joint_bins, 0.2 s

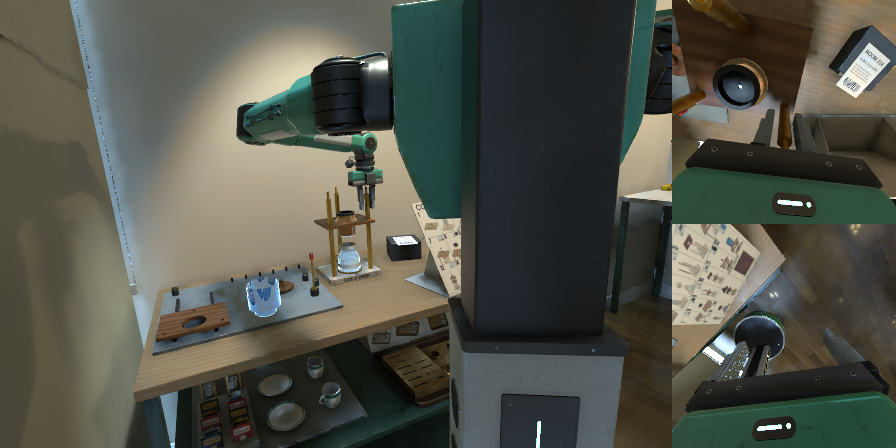R joints 124 69 -107 116 -73 98 -134, 480 -368 471, 0 0 -100, 0 -100 0, 110. L joints 89 47 -100 98 88 -79 82, 606 259 250, 0 0 -100, 51 -86 0, 28. Torso joints 741. Base. Camera -578 164 461, 96 17 -22, 16 -98 -7

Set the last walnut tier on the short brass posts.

129 128 127 128 128 128 128 255 134 129 130 130 133 122 128 65 128 128 128 128
